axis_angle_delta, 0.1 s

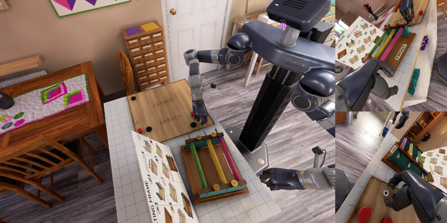R 396 -95 903, 0 0 -100, 33 94 0, 32, tips 14 23 124, 24 70 126, 6 70 125, -10 40 66, -22 39 59. L 384 362 962, 0 0 -100, -64 77 0, 32, tips 15 -23 124, 24 -70 125, 6 -70 125, -10 -40 66, -21 -39 59. Base. Camera 805 379 1715, -25 -60 -76, -87 49 -10

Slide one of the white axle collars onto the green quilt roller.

right position: 0.0 0.0 -1.5; rotation: 0.28 -0.93 0.24 0.1; gripper: 2.7; thumb: 0.1 0.3 0.0; index: -0.1 -0.5 0.0; middle: 0.0 -0.4 0.0; ring: 0.0 0.0 0.0; little: 0.0 0.0 0.0
left position: 0.0 0.0 0.0; gripper: 3.2; thumb: 0.1 0.0 0.0; index: 0.0 0.1 0.1; ring: 0.0 0.0 0.0; little: 0.0 0.0 -0.1
base: 0.0 0.0 0.0
